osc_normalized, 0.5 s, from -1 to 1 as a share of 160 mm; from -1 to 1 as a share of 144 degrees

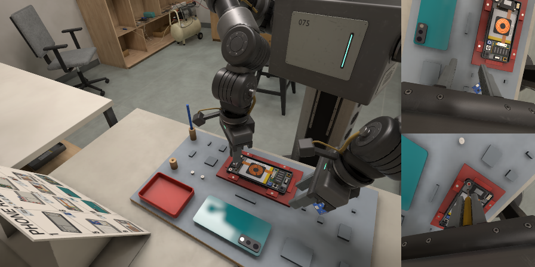R 526 12 90, 0 0 -100, -48 -88 0, 14. L 526 197 101, 13 -45 -88, -96 -27 0, 42. Camera 849 308 552, -45 -61 -65, -74 66 -10

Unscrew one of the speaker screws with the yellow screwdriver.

[-0.013, -0.006, 0.005, 0.001, 0.000, -0.430, 1.00, 0.000, 0.000, 0.000, 0.000, 0.000, 0.000, 0.24]
